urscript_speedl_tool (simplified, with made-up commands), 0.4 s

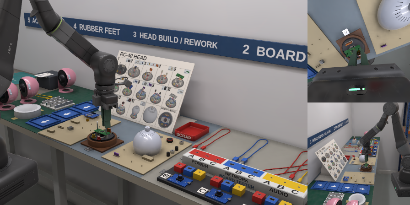R -167 509 1235, 0 100 0, 52 0 -85, 11. Base. Camera 596, 0 33 95, 100 -1 0

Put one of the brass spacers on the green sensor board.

speedl(in_tool([-0.001, -0.001, 0.025, 0.00, 0.00, 0.00]), a=5)
rq_move(236)
set_base([0.000, 0.000, 0.000])
